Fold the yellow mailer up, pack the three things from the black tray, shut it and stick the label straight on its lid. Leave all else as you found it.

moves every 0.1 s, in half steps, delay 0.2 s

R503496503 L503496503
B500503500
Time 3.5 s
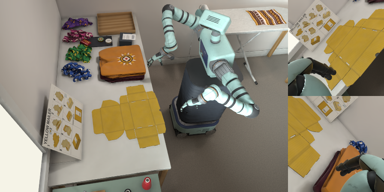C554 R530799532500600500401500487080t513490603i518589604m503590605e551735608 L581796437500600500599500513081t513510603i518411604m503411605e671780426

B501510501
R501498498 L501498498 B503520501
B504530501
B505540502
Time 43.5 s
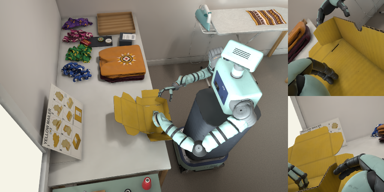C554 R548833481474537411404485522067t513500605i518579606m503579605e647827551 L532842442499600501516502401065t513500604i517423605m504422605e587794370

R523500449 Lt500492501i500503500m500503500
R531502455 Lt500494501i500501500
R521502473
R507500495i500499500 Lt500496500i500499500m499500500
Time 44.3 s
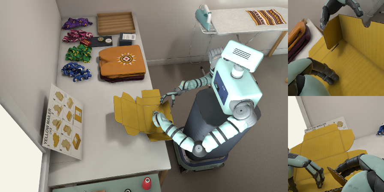C554 R551832471473537411404484522067t513500605i518580605m503580605e650830537 L532842442499600501516501401061t513499604i517426606m503424605e587794370

R472488555511488496500
R468484546522476493500 Li500498499
R465480544525470490500
R465480541525468490500 Li500498500
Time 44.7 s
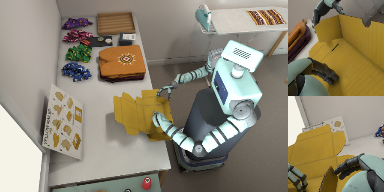C554 R546831483480543412402485515067t513500605i518579605m503580605e642827553 L532842442499600501516502401062t513499604i517426606m504424605e587794370

R466480539526468491500
R462482538526468491500 Lt500498501
R433492532521470484500e381402538
R401504523517472477500e374440490
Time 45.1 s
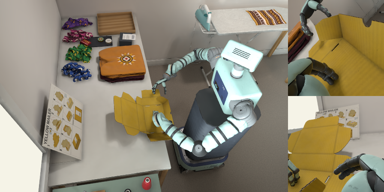C554 R539828493504560420401492489067t513500605i518579605m503580605e617809577 L532842442499600501516501401063t513500604i517424605m504425605e587794370

R386508516514474475500e376474454
R387510509512476474500 Lt500498500
R396526492508482475500
R414540474506492481500 Lt500497500
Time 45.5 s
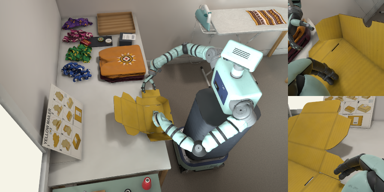C554 R518830498531566432406511468067t513500605i518579605m503579605e591795577 L532842442499600501516501401063t513500604i517424606m504425605e587794370

R463532445
R511514428
R536490452503502503500
R541470483
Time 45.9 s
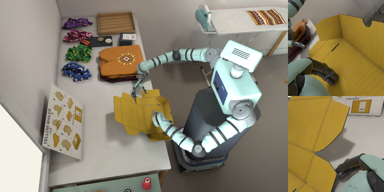C554 R505836490543564436410522462067t513500605i518579605m503579605e573796559 L532842442500600501516501401064t513500604i517424606m504425605e587794370

R543464492
R544466485 Lt500498501
R542474473494500498500i501498500
R537480463487502494500
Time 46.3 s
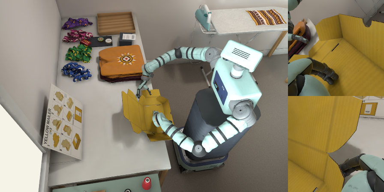C554 R514831486542565436410522463067t513500605i517580605m503579605e576795564 L532842442499600501516501401064t513500604i517423606m504424605e587794370

R526488454481504492500
R515496449477504490500
R502504446474506491500i501499500 Lt500497500
R492512451477506490500 Lt500496500
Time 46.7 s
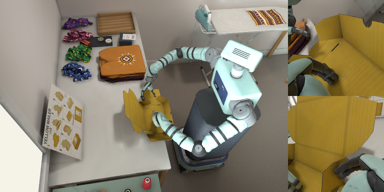C554 R521827477543556429410522463067t513500605i517579605m503579605e579796566 L532842442499600501516501401063t513500605i517424606m504425605e587794370

R492508469487502494500i501500500 Li500501500
R495500496494502498500
R495494549487514497500i500501500 Lt500497501
R493486591475526492500i499501500 Li501500500
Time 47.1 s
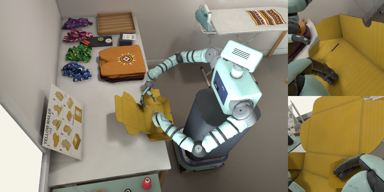C554 R520829470543543421410522463066t513500605i519578605m503579605e579803560 L532842442499600501516501401063t513500604i517424605m504424605e587794370

R497464571469536490500
R499444523465542491500 Lt500498500
R498440480458534493500 Li500499500
R498446459453524497500
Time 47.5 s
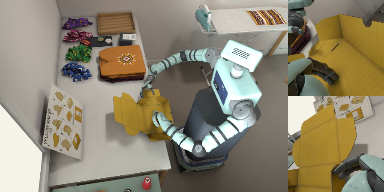C554 R518821482523522405404522482067t513500605i518579605m503579605e591805569 L532842442499600501516501401063t513500604i518424606m504425605e587794370

R498466469467514498500
hold
R501496496
hold
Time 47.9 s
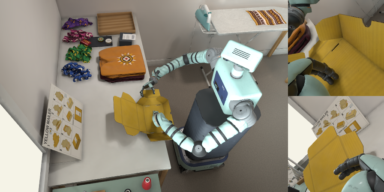C554 R517813477512500401403521488067t513500605i518579605m503579605e595812564 L532842442499600501516501401063t513500604i518423606m504424605e587794370

hold
Rt500496500i500505499m500502500
Rt500486497i500516495m500511498
Rt500477491i500524489m500521493
Rt500475486i500522488m500526487
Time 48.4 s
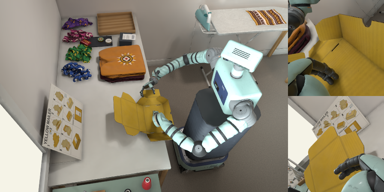C554 R517813477512500401403521488071t513497605i518582605m503581605e595812564 L532842442499600501516501401063t513500604i518423606m504424605e587794370

Rt499482488i500517489m500518490
Rt500491491m500512492
hold
Ri500501499
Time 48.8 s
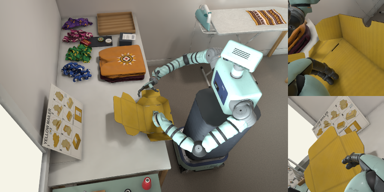C554 R517813477512500401403521488080t512471592i518608592m503607594e595812564 L532842442499600501516501401063t513500604i518423606m504424605e587794370

R500498497498500499500
R499504486491502498500
R499508473483504498500
R499510467479506497500
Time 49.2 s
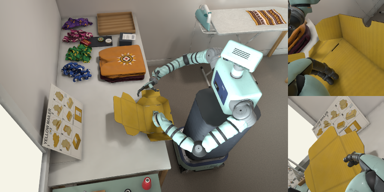C554 R517813476512498401403521488080t513469589i518610590m503611591e595812564 L532842442499600501516501401063t513500604i518423606m504424605e587794370

R499512470479504497500
R500526482487502500500
R504536493
R516524500499502502500
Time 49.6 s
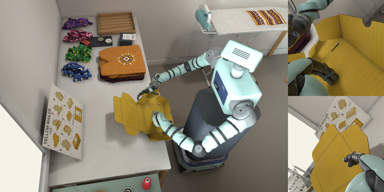C554 R517816470509483402403521487080t513469589i518610590m503611591e599821554 L532842442499600501516501401063t513500604i518423606m504424605e587794370

R531506503500500503500
R541498504500500503500
R541498504500500503500
R541502504499500504500
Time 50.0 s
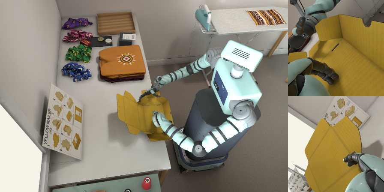C554 R523820471509483402402518488080t513469589i518610590m505611591e606826551 L532842442499600501516501401064t513500604i518423606m504424605e587794370

R541504504499500504500
R541506504502498504500m497499500
R539508504505498507500
R531516503510498516500
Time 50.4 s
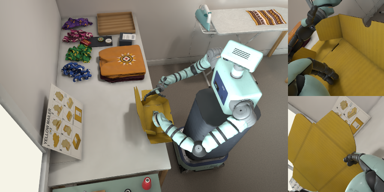C554 R532821472510484402402514488080t513469589i518610590m505611591e615827552 L532842442499600501516501401064t513500604i518423606m504424605e587794370

R524520502510498525500m497500501
R513512500
R504504501502500504500
R500500500m497499500
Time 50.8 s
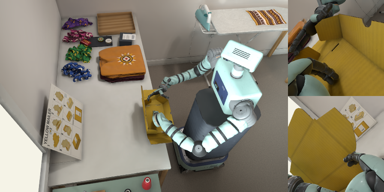C554 R537824473512491401401502487080t513469589i518610590m504611591e621829549 L532842442499600501516501401064t513500604i518423606m504424605e587794370

hold
R498500499t500502503i500497502m498496503 Lt500495501i500504500m500502501
R496500499t500508507i500492506m499491507 Lt500491501i500507500m500504500
R490500499t500507507i500488509m500488509 Lt500486501i500510500m500506500
R486500498500500500500t500498499i500489508m499487509 Lt500483500i500510500m500506500
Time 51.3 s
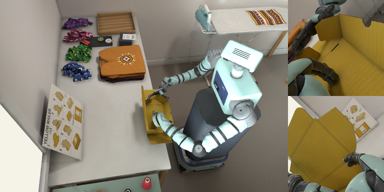C554 R537825473512491401401501488080t513469589i518609590m504610591e621830549 L532842442499600501516501401063t513500604i518424605m504424605e587794370

R486500498t500495496i500489508m499487508 Lt500483500m500504500
R487502500t500495495i500489506m499488505 Lt500482500i500508500m500503500
R487502500t500502501i500497501m499499500 Li500508499
R490502499500500500500t499508505i500497500m499499499 Lt501482499m500503500
